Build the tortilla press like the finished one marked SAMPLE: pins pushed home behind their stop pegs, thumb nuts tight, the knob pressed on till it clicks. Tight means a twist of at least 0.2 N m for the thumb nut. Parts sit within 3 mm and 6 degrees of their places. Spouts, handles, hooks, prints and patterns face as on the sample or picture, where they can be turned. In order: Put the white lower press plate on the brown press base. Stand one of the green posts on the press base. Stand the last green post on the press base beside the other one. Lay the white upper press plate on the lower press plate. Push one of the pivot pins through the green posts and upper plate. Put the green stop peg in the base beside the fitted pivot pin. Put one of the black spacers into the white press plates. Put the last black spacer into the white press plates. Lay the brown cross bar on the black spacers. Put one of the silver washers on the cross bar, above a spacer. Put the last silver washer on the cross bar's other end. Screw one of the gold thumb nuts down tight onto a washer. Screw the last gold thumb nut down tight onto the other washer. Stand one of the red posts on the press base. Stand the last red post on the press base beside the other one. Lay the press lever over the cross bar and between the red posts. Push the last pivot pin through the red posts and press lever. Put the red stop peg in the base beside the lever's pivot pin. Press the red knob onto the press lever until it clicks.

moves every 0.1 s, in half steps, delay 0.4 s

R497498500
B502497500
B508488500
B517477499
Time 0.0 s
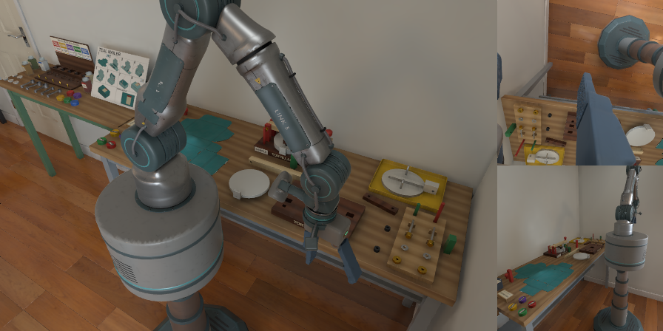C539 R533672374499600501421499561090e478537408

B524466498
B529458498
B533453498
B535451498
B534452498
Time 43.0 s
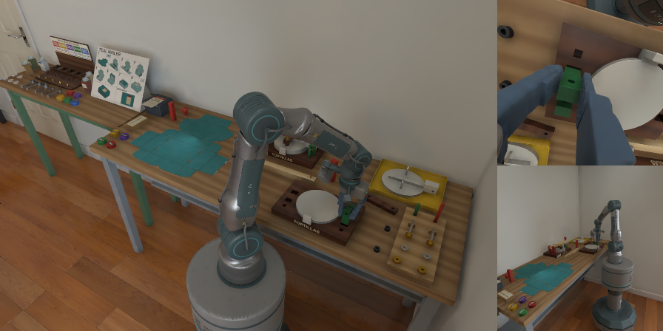C539 R577729465499600501416499555024e503613437

R498514501
R497518499
R497524499
R497526499
R499528498
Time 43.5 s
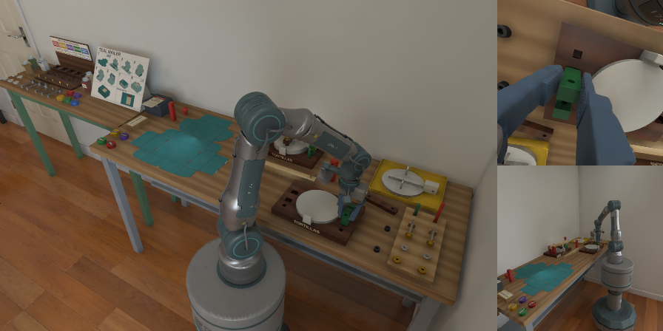C539 R577731465499600501416499554024e504613437

R499530498
R497528499
R497520499
R497518499
hold
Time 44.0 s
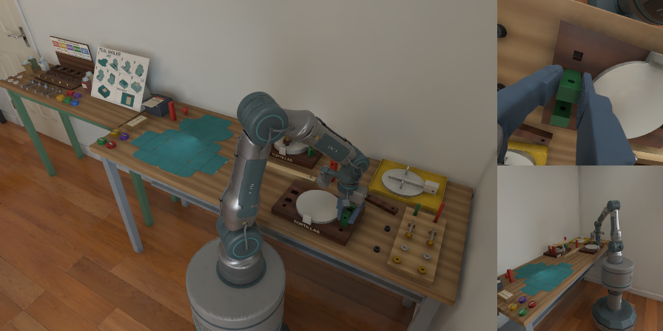C539 R577735465500600501416499554024e507614438

hold
R497508499498500501510
R497500499500500500500
hold
hold
hold
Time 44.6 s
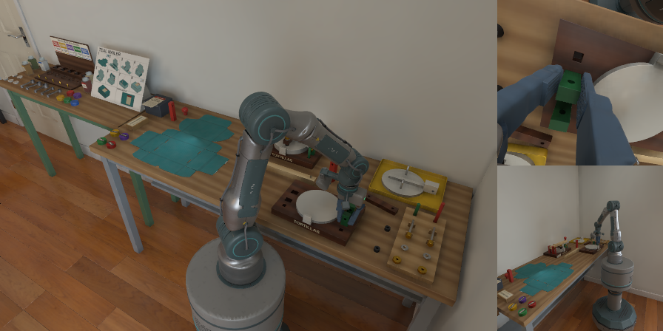C539 R577737465500600500416500554027e507614438

R499496498499500498491
hold
hold
hold
R497496499500500500508
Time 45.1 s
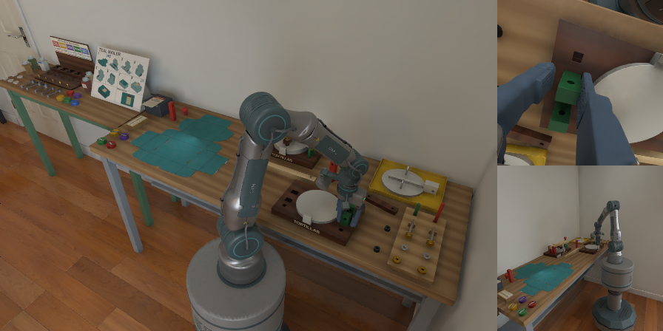C539 R577737465500600501416500554034e507614438

hold
hold
hold
R497494499
R497482499
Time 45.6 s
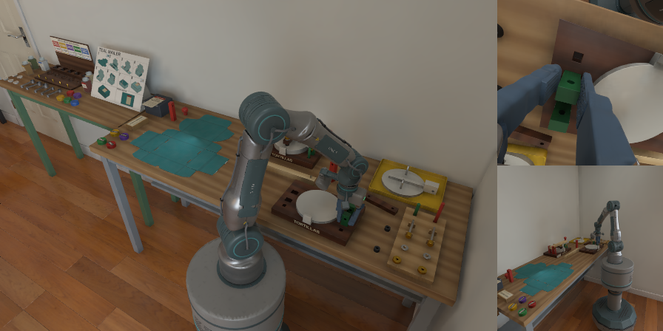C539 R577737465500600500416500554033e506614438

R496466500
R497446502
R507438507501504502489
R532454525502518503500
R562478543503534505500
R580494555504542505500
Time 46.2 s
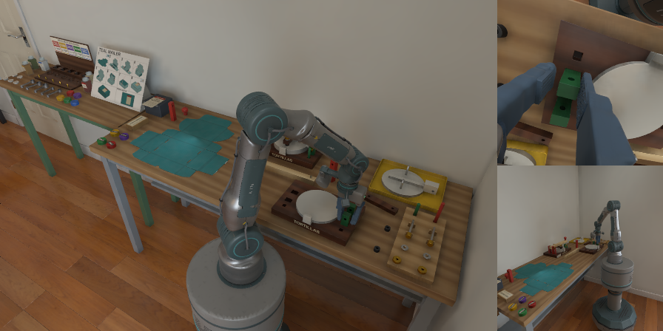C539 R577732465501600500416500554034e502613437

R584498560504544505500
R585500562507544504500
R586502562507546503500
R586502562508546503500
R585502563508546502500
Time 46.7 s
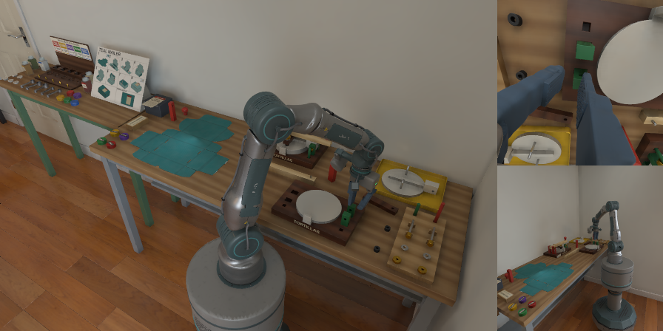C539 R589724474498600502430497571023e512615441

R585502561509546499500
R586502562509544498500
R587502563508544500500
R588502562508546499500
R589502562508546496500
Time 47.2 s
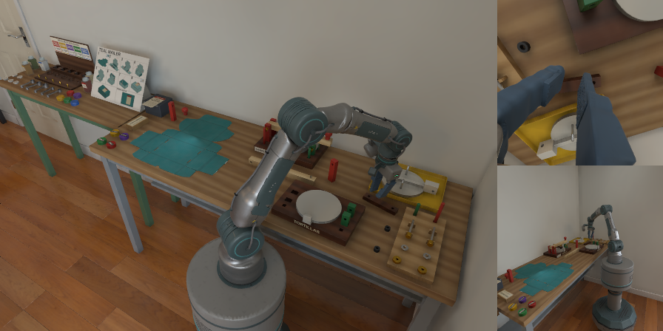C539 R613724491495599509466490593023e534625450

R587500562508546497500
R588500562510546496500
R589500561509546495500
R584500558509542495500
R571510550506536495500
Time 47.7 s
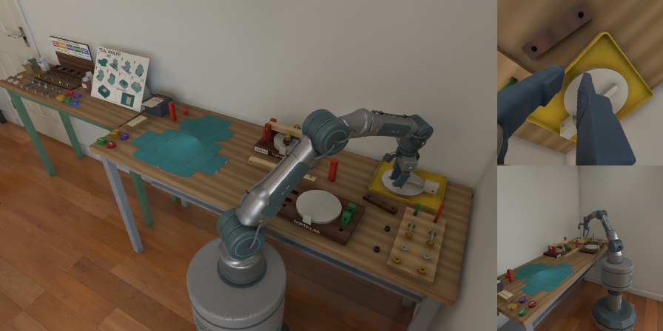C539 R637726508500599516508484598023e552640459

R543532530504522495500
R518550512502510496500
R503548500
R497538500
R497520500
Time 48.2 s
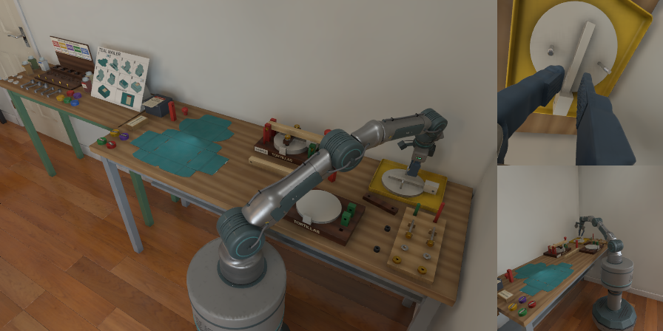C539 R661728524510597520547478585023e569667470

hold
hold
hold
hold
hold
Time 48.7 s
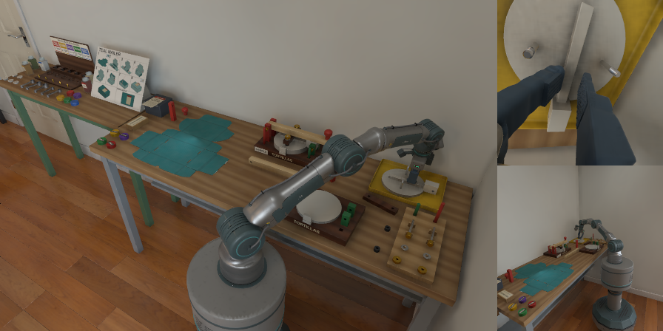C539 R663739525511597520549477584023e570668470

R496496498
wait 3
R492504499
R489510499
R490514500
R494516499500502500500
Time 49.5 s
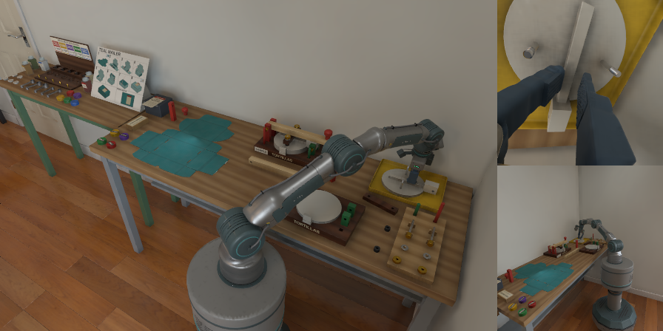C539 R663739525511597521549477584023e570668470

R493516498
R495512496
R496504498
hold
hold
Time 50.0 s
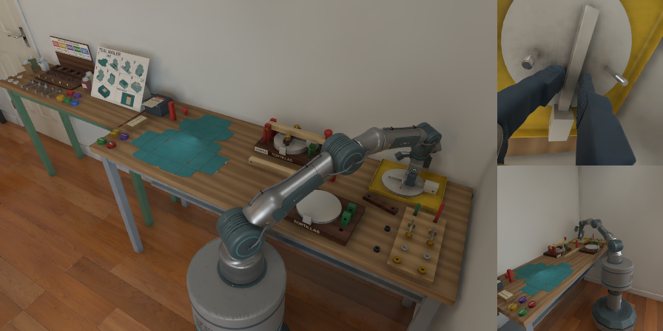C539 R661743525511597520549477584023e569666470

R496496498500500500477
hold
hold
R497498500
hold
hold
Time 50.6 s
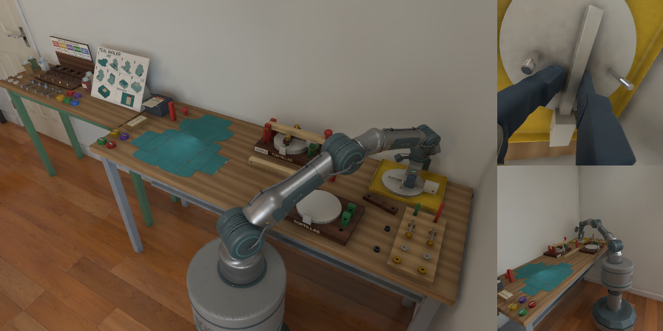C539 R661744525511597520549477584016e569666470

R497480500
R493462498
R475446491
R455442482
R436450474
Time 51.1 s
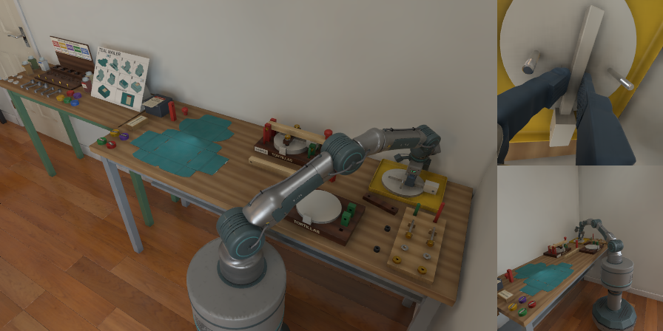C539 R661743525511597520549477584015e569666470

R424466468
R417474466
R417474466500502500500
R417474466
R417474467500502503500
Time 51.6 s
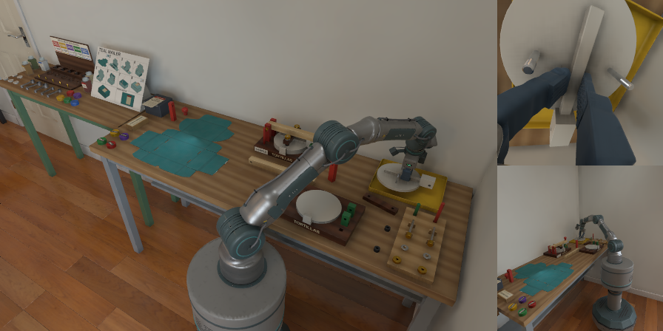C539 R649732519512597521549476584015e557648465

R418474466
R418474466
R417474465
R417472465
R418474466498502501500
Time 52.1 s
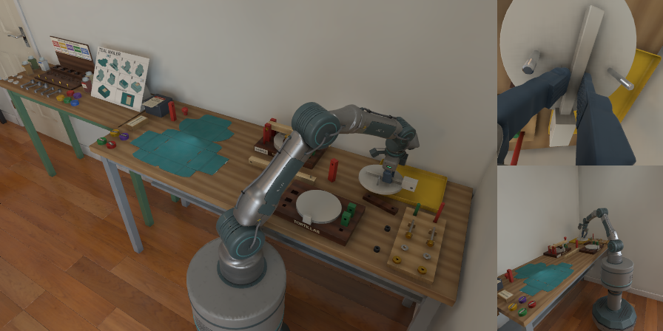C539 R627727510512597521551476583015e539630457

R418474466
R419474466
R419474466
R418478467
R416484466500502503500
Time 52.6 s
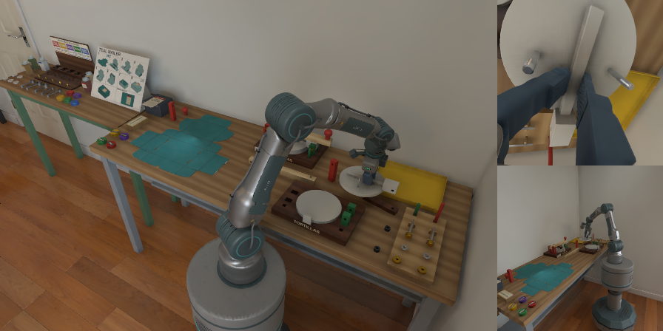C539 R605721501513597520552476582015e520618448

R416494466
R416502466
R419510467500502500500
R426516468
R445524476
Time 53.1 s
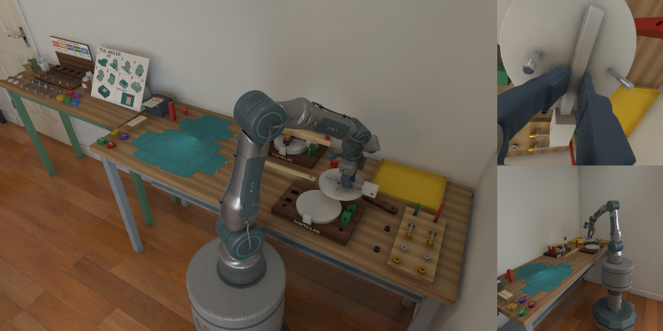C539 R585717492512597520553476582015e504613440

R470528487
R489518496
R496502498
hold
hold
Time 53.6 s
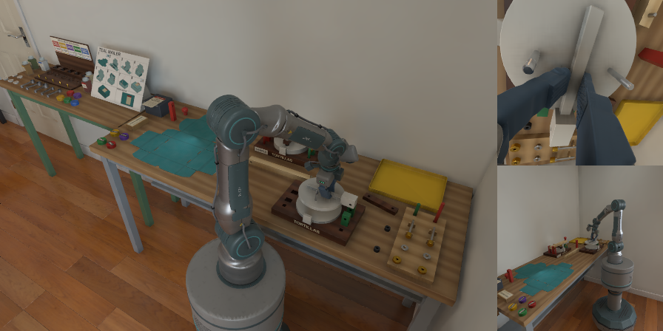C539 R567723485513597520553476581015e488612431

R499496498
hold
hold
R500498500
hold
R499496498
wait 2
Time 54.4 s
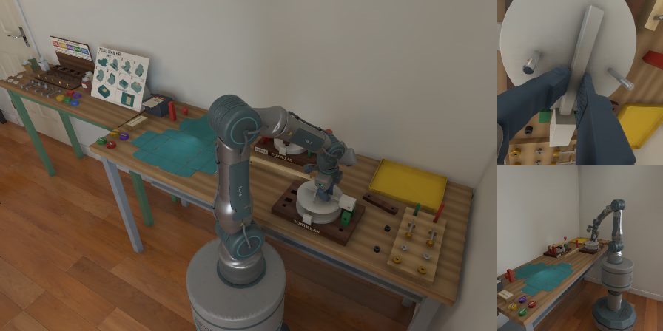C539 R567725485513597520553476581015e488612432

R500500500
R500506500
R498508501
R497510500
R496514498
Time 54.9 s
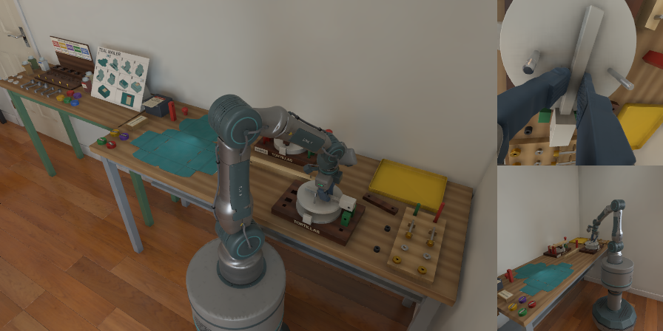C539 R567725485513597520553476581015e488612432

R496522498
R499526498
R502522499
R499516498
R497514497
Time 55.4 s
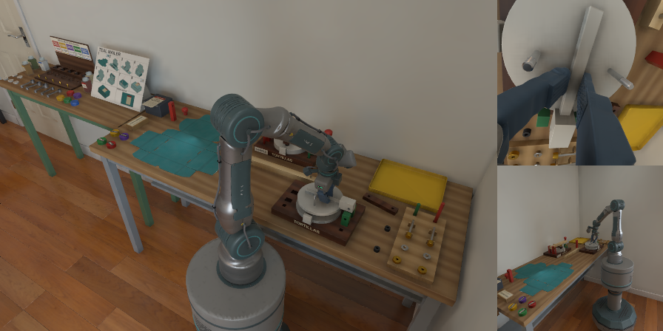C539 R567729485514597520553476581015e491612433

hold
R497502500
hold
hold
R497500500
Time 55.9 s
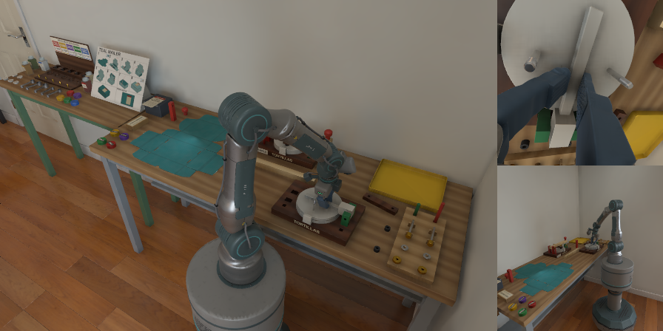C539 R567734485512597521554476581015e495612435

R497500500497498500510
hold
hold
hold
hold
R499496498500500500491
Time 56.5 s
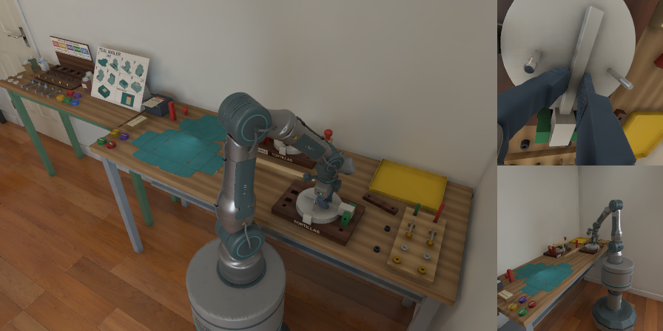C539 R567734485512597521554476581023e494612435

hold
hold
hold
hold
hold
hold
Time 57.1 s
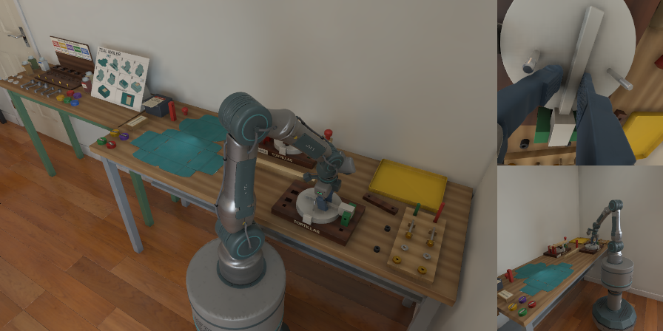C539 R567734485512597520553477581025e495612435

hold
R497498500502500499503
hold
R499490498
R500476500
R500456500
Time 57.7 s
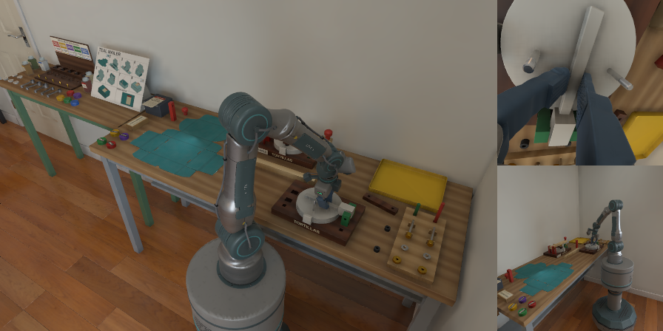C539 R567734485512597520553477581016e495612435

R502440499500498500500
R516444488498486501504
R542464472494466502500
R566486458492450503500
R576498452492442503500
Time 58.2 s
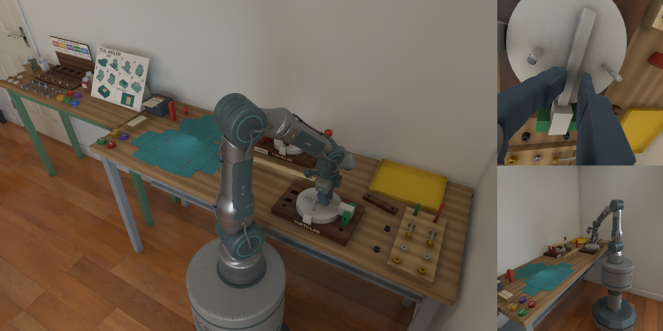C539 R567728485513597521553476581019e491612433

R578502450490440503500
R577506449489440500500
R577510450489438498500
R578516450490438497500
R580518450490440496500
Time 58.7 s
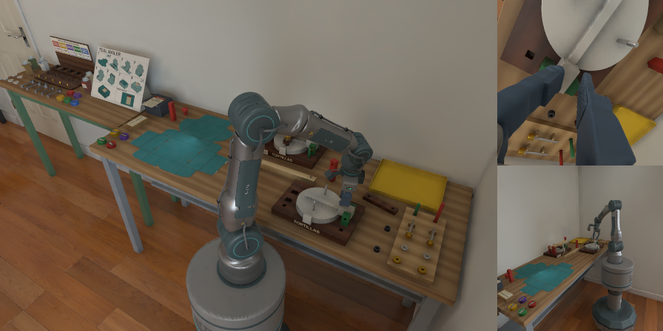C539 R582722476502598519518481597023e500613436

R579520450490440496500
R579520450491440495500
R580520451492440492500
R577518452493440492500
R572516455493444492500
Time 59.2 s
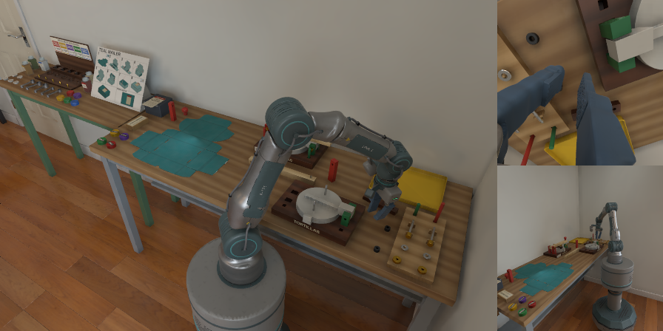C539 R607726461495600508456490589023e526620439

R558518464496456493500
R535522479498472494500
R515518490497486495500
R503508498
hold
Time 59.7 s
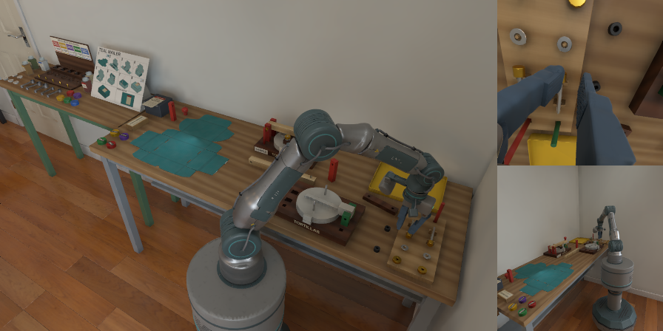C539 R627733449497600502417497556023e542628438

hold
R497496499
hold
hold
R497494499
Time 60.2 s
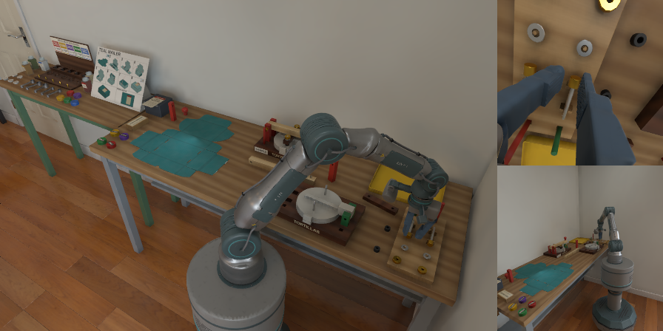C539 R629735448499600500414499551023e544629438

hold
R496496500
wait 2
R496506500
R492516502
R492524502
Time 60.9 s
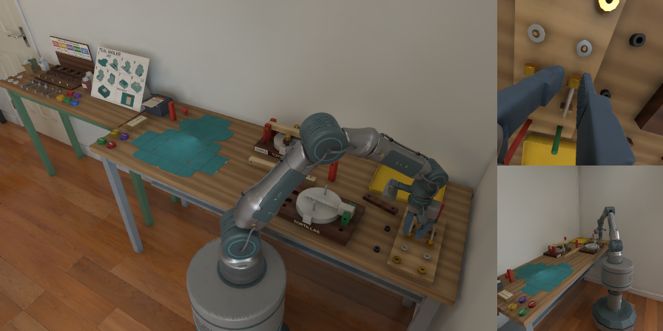C539 R629735448499600500414500551023e544629438

R496528500
R499526498
R501516497
R499506498
hold
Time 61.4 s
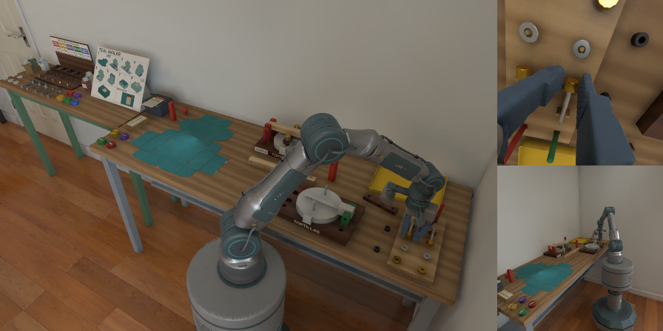C539 R628740448499600500414500551023e545630438

hold
R497496499500500500477
hold
hold
hold
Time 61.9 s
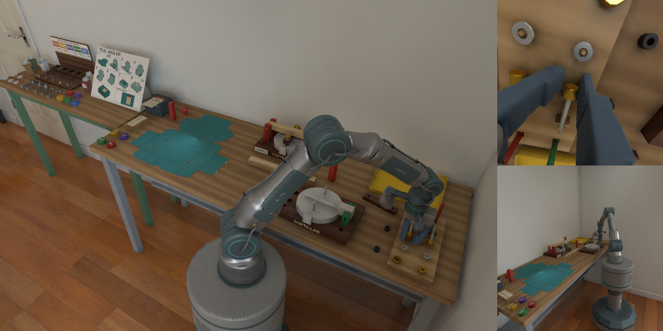C539 R629743448499600500414499551023e547631438

hold
hold
R497480499
R496462500
R478456499
R457460498
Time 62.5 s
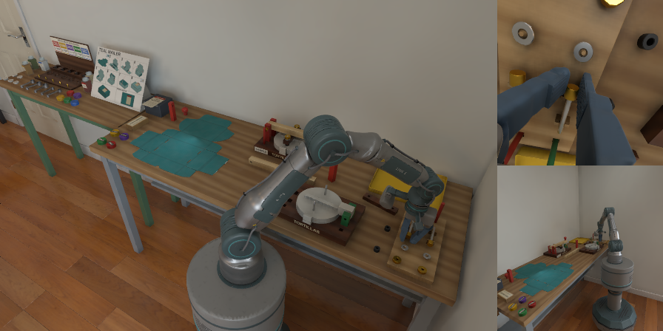C539 R629743448499600500414499551016e547631438

R429468493502502499500
R404478491
R392480490500502500500
R390480491499502503500
R392480490499502503500
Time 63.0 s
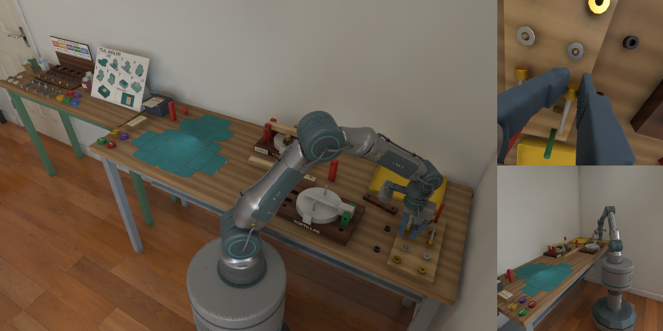C539 R623734447500600500414500551016e536624437

R392480488
R390478490501502502500
R390478490501504502500
R393482491
R399490490499502503500
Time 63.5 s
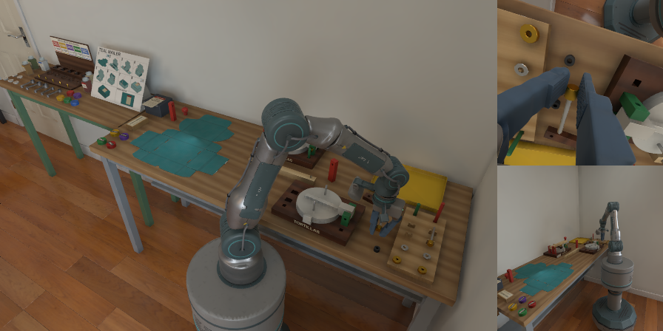C539 R597730445500600500415500552016e516616435

R426514492
R459540495
R486550500
R496542501
R497522499
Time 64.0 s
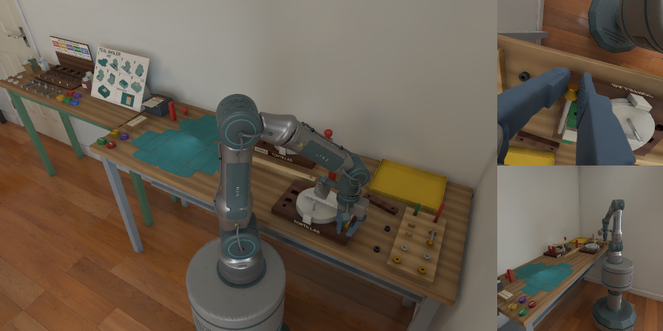C539 R569726442500600501416500554016e488612431

hold
hold
hold
R499494503497502499500
R501490504494502502500
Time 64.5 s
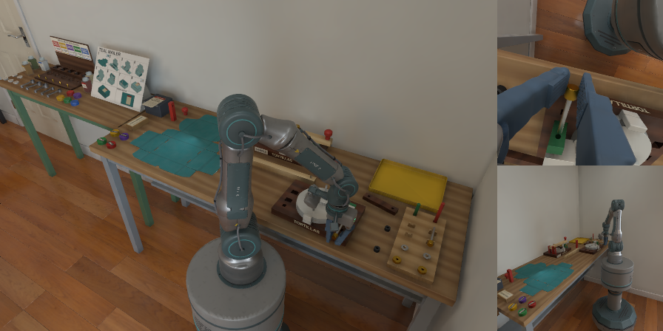C539 R563737442499600500416499554016e491612432

R503490508495500503500
R506492508
R504494509498500501500
R504496509497500502500
R507498514
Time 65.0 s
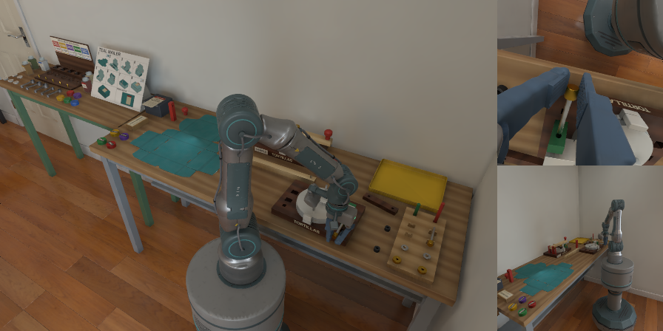C539 R564735443498600497417500555016e492612432

R509498518
R513498520
R514498522
R516500523
R514500522
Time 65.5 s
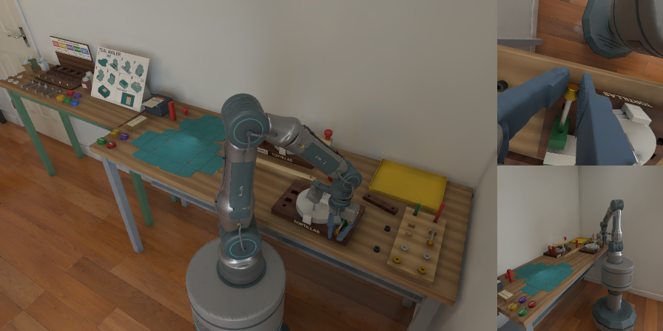C539 R565735445496600495417499555016e495612433

R510498515
hold
hold
hold
R508498512
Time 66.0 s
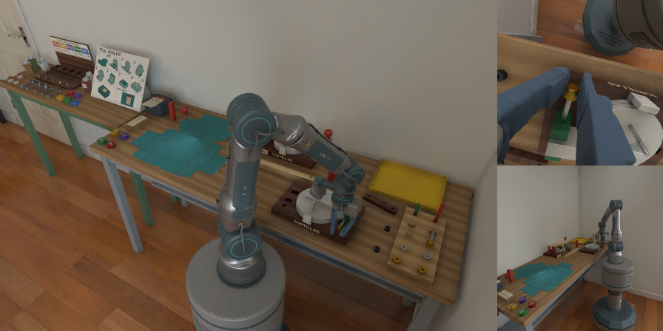C539 R569735450496600495417499555016e499613434

R514500522503500498500
R519500528
R519500528
R519498528
R518498527
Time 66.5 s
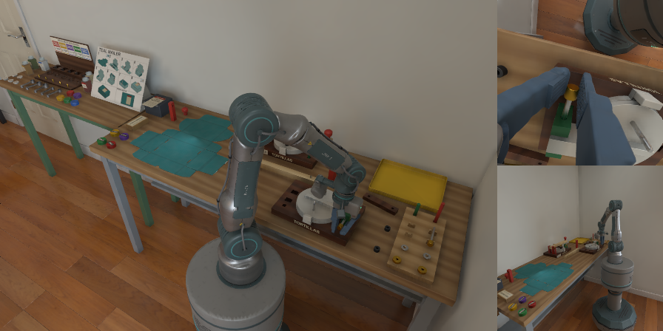C539 R570735453496600496417499555016e501613435

R514498522
R511498517
R508496512
hold
hold
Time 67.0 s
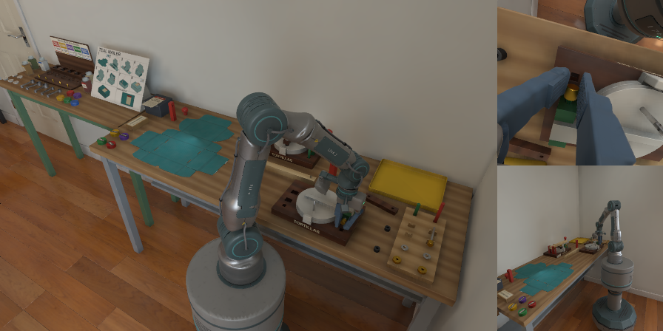C539 R574736459496600496417499555016e506614437

hold
R496496498
R492496496500500500510
R491496494
hold
hold
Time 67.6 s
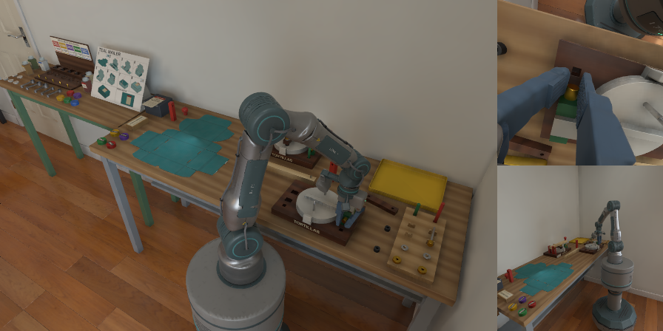C539 R575736460496600496417499555016e506614437

hold
R497498499500500500492
hold
hold
hold
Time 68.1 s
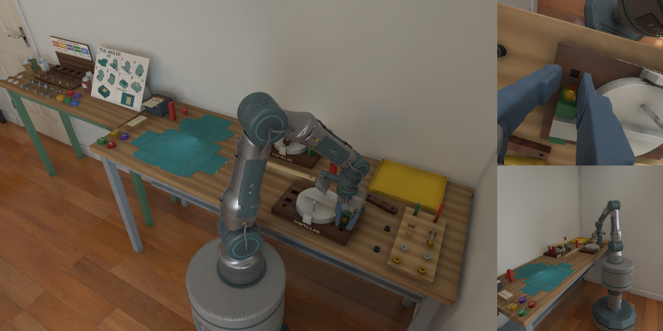C539 R574736459496600496417499555026e505614437

hold
hold
R499498498500500500508
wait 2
R498498501
R498490501
R496474501
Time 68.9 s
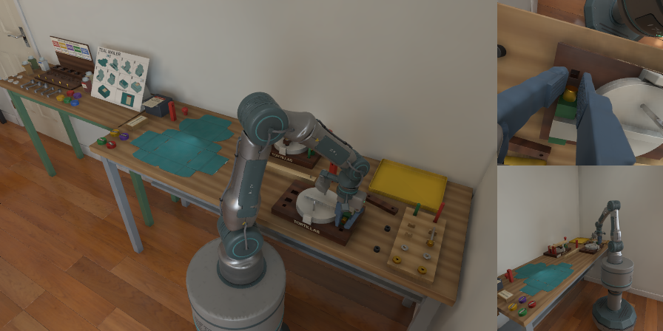C539 R574736459496600496417499555019e505614437

R496456501
R501440502
R526442507502502499497
R565462514
R594486521502502499500
